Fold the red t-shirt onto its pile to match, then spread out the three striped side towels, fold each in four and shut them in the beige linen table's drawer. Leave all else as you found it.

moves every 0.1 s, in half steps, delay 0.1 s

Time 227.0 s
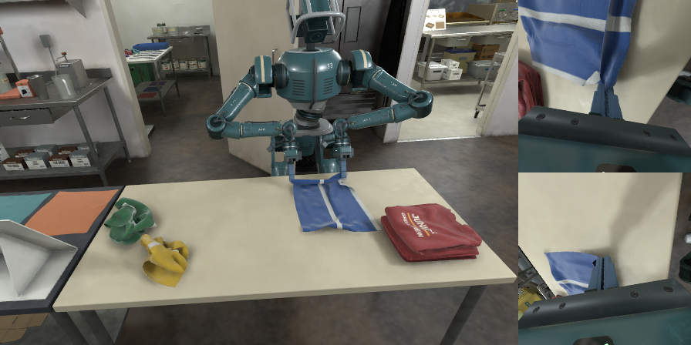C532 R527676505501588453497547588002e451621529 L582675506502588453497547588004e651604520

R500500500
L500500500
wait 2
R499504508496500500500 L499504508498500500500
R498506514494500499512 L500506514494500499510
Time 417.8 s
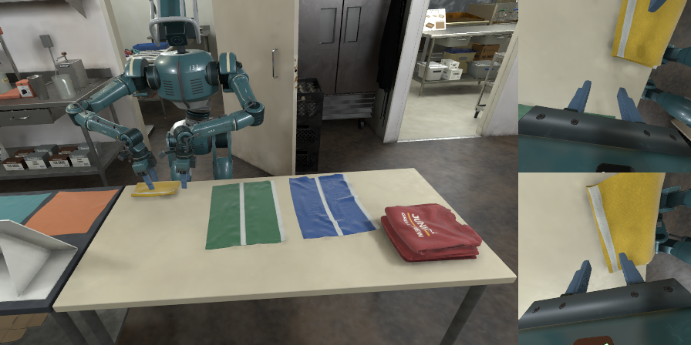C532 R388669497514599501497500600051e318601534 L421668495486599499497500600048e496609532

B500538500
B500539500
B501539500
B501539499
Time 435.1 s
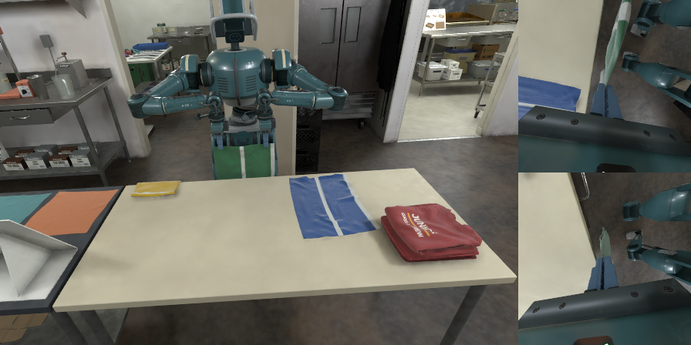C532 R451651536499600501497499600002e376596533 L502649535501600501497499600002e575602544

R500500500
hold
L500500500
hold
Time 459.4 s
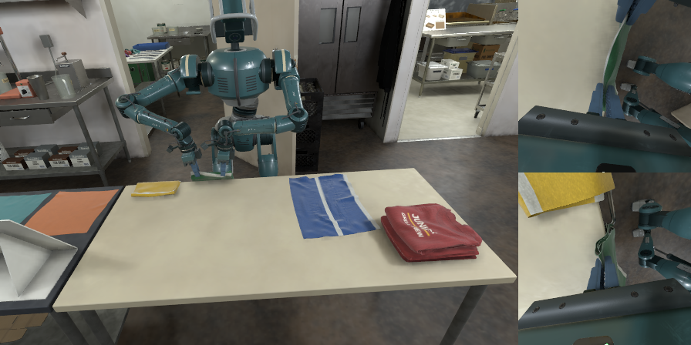C532 R425676518516599501498500600004e353604555 L453674516484599500498499600008e534619534

R501512460 L501512460
R503512460 L503510460
R501510460 L501510460
R500510462 L500512462
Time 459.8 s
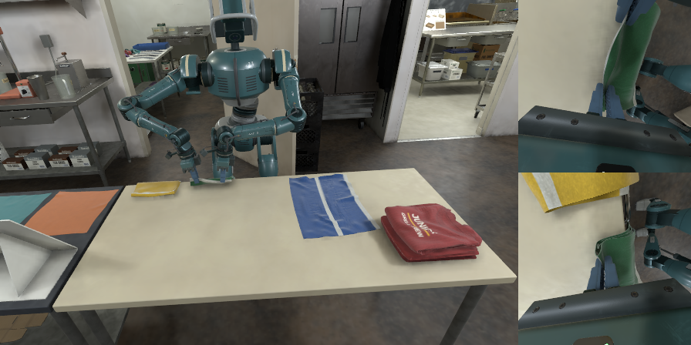C532 R425678510516599501498500600004e357606551 L453677509484599500498499600008e532618533

R500508468 L501510470
R501506478 L501506478
R501502488 L499502488
hold
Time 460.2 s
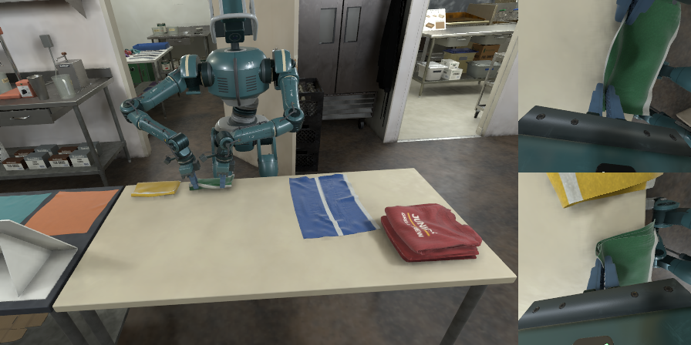C532 R425680504516599501498500600004e359606549 L453678502484599500498500600008e530618533

hold
hold
hold
hold
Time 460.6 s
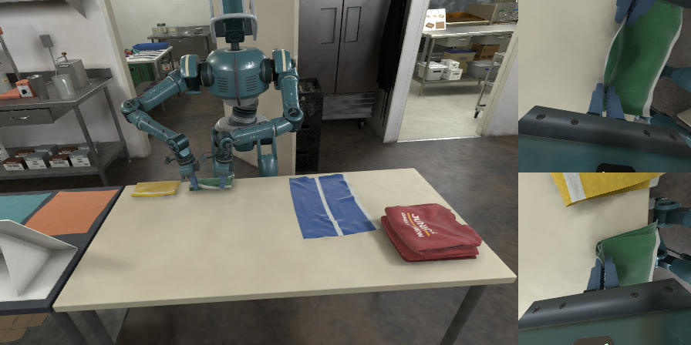C532 R425680504516599500498500600004e359606549 L453678502484599500498500600008e530618533

hold
R500502500500500500504
R500502500500498500516 L500502498500498500512
R500502498 L500502496
R501500494500500502519 L500500496498500500524
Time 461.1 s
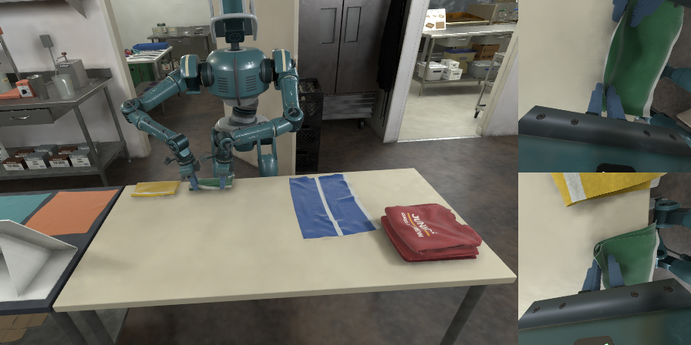C532 R425680504516599501497500600024e360607549 L453679502484599500497500600023e530618533

R499494490 L501494492
R499488488500500500517 L501488488500500498518
R498476486 L502476484e495480489
R496464483500500500508e499480492 L502464484500500500508e501474488
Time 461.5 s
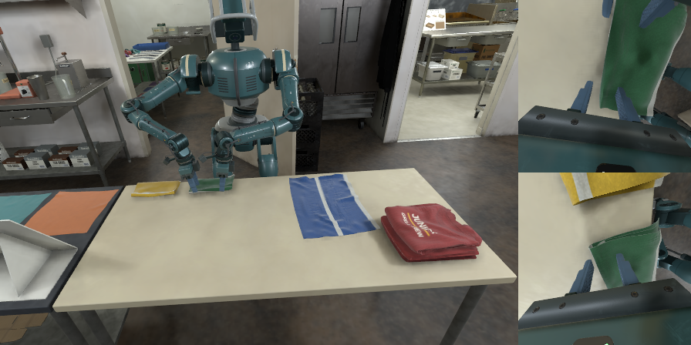C532 R425677501515599501497500600046e360606548 L453676500485599500497500600046e529616532

R494450483500500504500 L510452483500500498500
R496446483499500506500 L520446484500500496500
R506454481499500506500 L535454480501500494500
R517468476499500506500 L549468475501500492500
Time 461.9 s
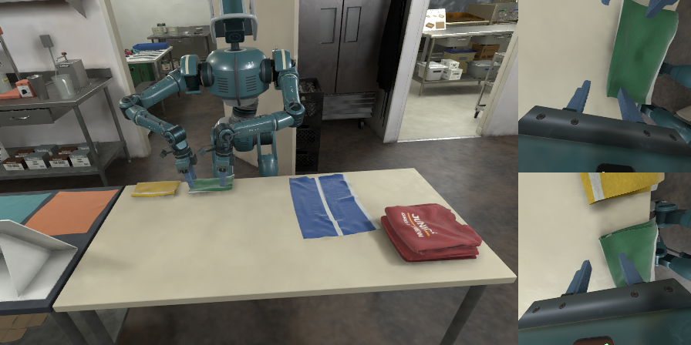C532 R425666497512599500497500600050e361601545 L459665495488599500497500600050e531610530

R525478473499500506500 L558480472501500492500
R529484475499500506500 L561484475499500494500
R533488478499500506500 L563490479499500494500
R537492478499500506500 L565492479501500494500
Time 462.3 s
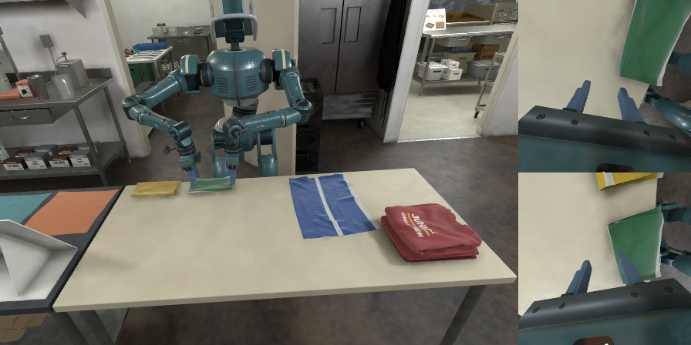C532 R431663492508600500497501600050e368600539 L471662491492600499497501600050e539607530

R539494478501500506500 L565494479501500494500
R540494481499500506500 L565496479501500494500
R540496481499500506500 L565496481501500494500
R542498481500500504500 L565496481
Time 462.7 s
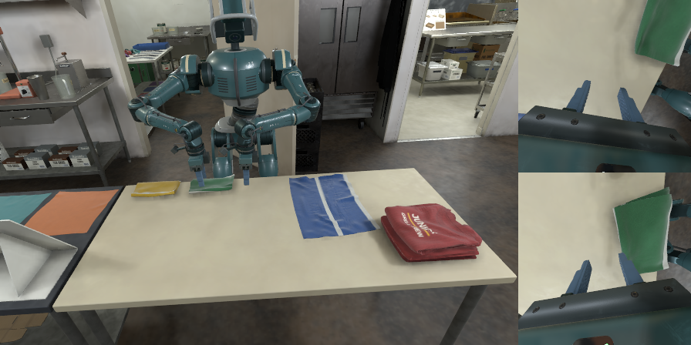C532 R439662488503600500497500600050e377600533 L484661486496600500497500600050e547606531

R542498481500500504500 L565498481500500496500e536486506
R542498483500500504500 L562500483501500494500
R536498486500500504500 L552500486
R525500491 L538500488
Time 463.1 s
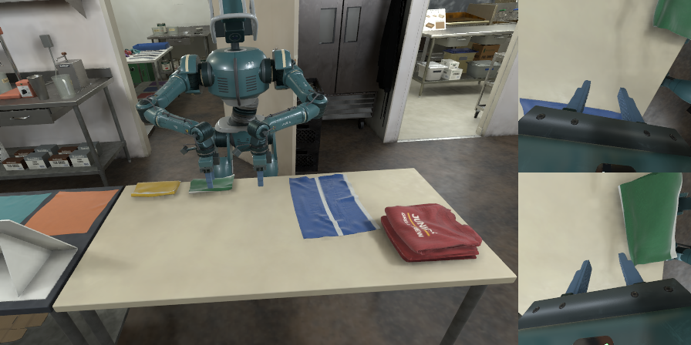C532 R448662484500600500497500600050e387600528 L497660483499600500497500600050e554604532

R513500495 L519500494500500498500
hold
L500500500
hold
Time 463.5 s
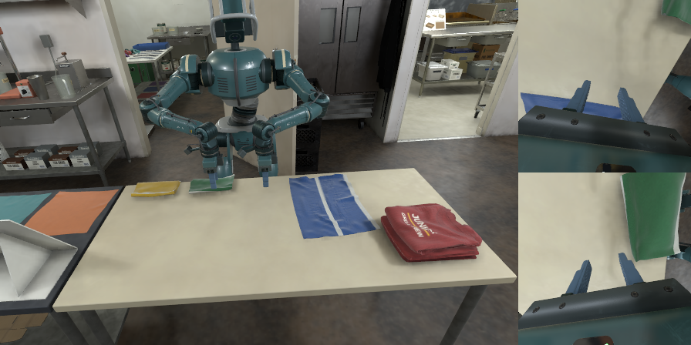C532 R450662483500600500497500600050e389600528 L500660482500600500497500600050e555603533

hold
B500502500
B500505500
B500509500
B500513500
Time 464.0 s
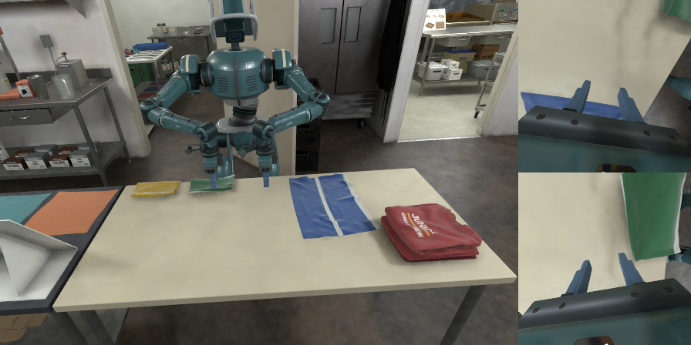C532 R451662484500600500497500600050e391600528 L501660482500600500497500600050e557603533

B500517500
B500520500
B500523500
B500527500
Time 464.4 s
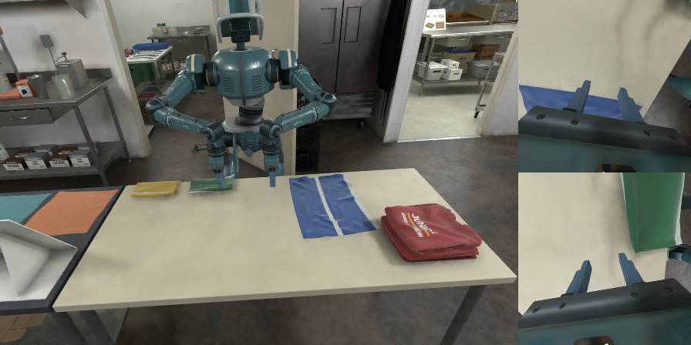C532 R460662484500600500497500600050e399600528 L510660482500600500497500600050e565603533

B500530500
B500532500
B500533500
B500535499
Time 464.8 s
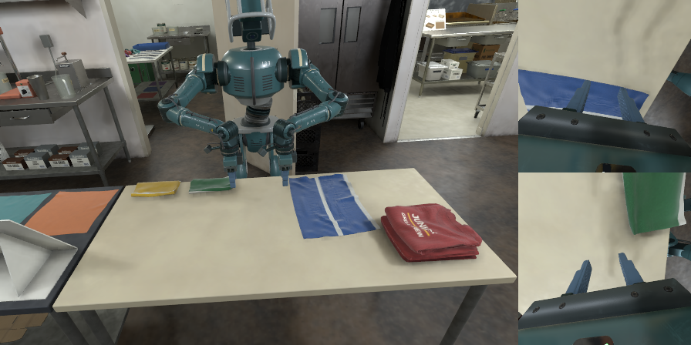C532 R473662484500600500497500600050e413600529 L524660483500600500497500600050e579603533

B500537499
B501538500
B501539500
R500500498 B500539500
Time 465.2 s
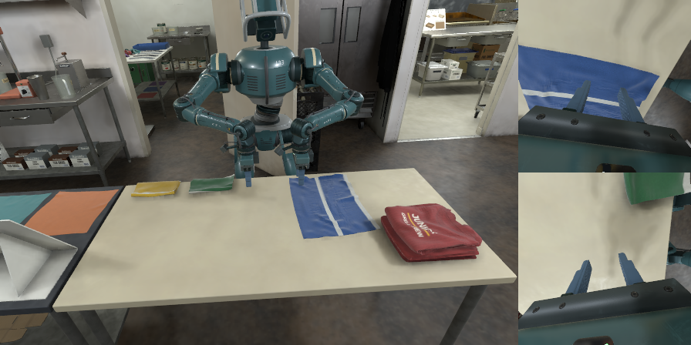C532 R489662484500600500497500600050e429600529 L540660483500600500497500600050e595603533

B500539500
B500538500
B500537500
B500536500
